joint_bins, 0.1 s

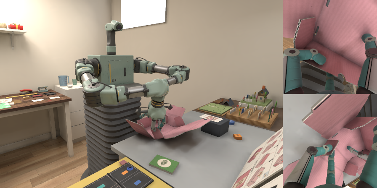R joints 74 22 -75 82 -130 118 83, 505 -75 865, -22 16 -96, -41 88 24, 66, tips 0 -1 143, 95 54 130, -9 11 146. L joints 84 23 -102 115 -122 100 34, 365 78 826, -16 8 -98, 87 -45 -18, 68, tips 0 92 141, 17 -9 108, -12 -7 146. Torso joints 334. Base. Camera 1033 -678 1236, -70 67 -22, 69 72 1

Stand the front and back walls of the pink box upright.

129 126 125 133 123 132 136 116 128 128 128 128 128 128 128 128 128 128 128 128 128 128 128 128 95 128 128 128 128 128 128 128 128 128 128 128 128 128
